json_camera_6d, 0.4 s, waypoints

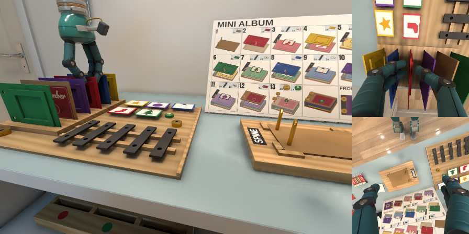R 139 -203 150, 0 93 36, -87 -18 47, 126, tips 0 -75 146, 12 74 147, -12 74 147. L -240 -107 436, 1 93 38, -24 37 -90, 17, tips 0 17 145, 12 -17 147, -12 -17 147. Base. Head 30 21. Camera 1020, 0 -93 -36
{"right": {"position": [0.139, -0.203, 0.150], "rotation": [-0.501, 0.310, -0.808, -0.866, -0.177, 0.468], "gripper": 0.126, "thumb": [0.000, -0.075, 0.146], "index": [0.012, 0.074, 0.147], "middle": [-0.012, 0.074, 0.147]}, "left": {"position": [-0.240, -0.107, 0.436], "rotation": [0.971, 0.082, -0.227, -0.241, 0.369, -0.898], "gripper": 0.017, "thumb": [0.000, 0.017, 0.145], "index": [0.012, -0.017, 0.147], "middle": [-0.012, -0.017, 0.147]}, "base": [0.000, 0.000, 0.000], "head": [0.523, 0.365]}

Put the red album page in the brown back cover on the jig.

{"right": {"position": [0.139, -0.202, 0.151], "rotation": [-0.501, 0.309, -0.809, -0.866, -0.180, 0.467], "gripper": 0.120, "thumb": [0.000, -0.069, 0.146], "index": [0.012, 0.067, 0.147], "middle": [-0.012, 0.067, 0.147]}, "left": {"position": [-0.241, -0.106, 0.436], "rotation": [0.971, 0.081, -0.227, -0.241, 0.369, -0.898], "gripper": 0.006, "thumb": [0.000, 0.012, 0.145], "index": [0.012, -0.010, 0.147], "middle": [-0.012, -0.010, 0.147]}, "base": [0.000, 0.000, 0.000], "head": [0.524, 0.364]}
